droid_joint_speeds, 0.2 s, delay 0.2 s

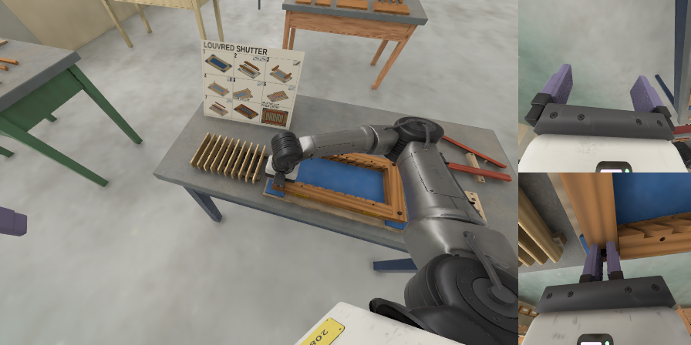R joints 68 58 -80 125 -105 90 116, 411 -249 49, 0 0 -100, -76 -65 0, 11. L joints 118 56 -103 101 107 -97 45, 500 323 290, 0 0 -100, 0 -100 0, 94. Torso joints 307. Base. Head -33 60. Camera 216 -36 587, 42 -27 -87, -55 -84 0

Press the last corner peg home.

[0.00, 0.00, 0.00, 0.01, 0.00, 0.01, 0.01, 0.91, 0.00, 0.00, 0.00, 0.00, 0.00, 0.00, 0.00, 0.00, 0.000, 0.000, 0.000, 0.00, 0.00, 0.00]
